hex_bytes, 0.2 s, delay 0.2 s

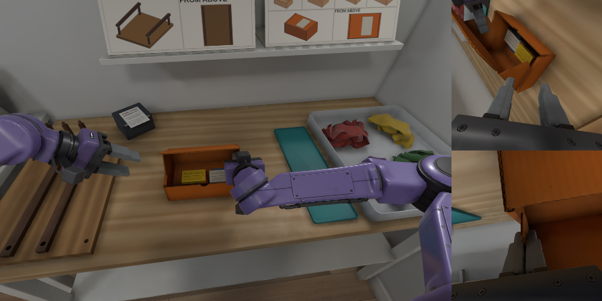R 36 463 419, -9 48 87, -99 2 -11, 7. L -236 396 342, 59 73 36, -65 68 -33, 40. Base. Head -7 46. Camera 1398, 0 72 70, 100 0 0

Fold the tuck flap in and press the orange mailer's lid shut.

800800800800800800EC981E7B27F590B8C46C9941800800800800800
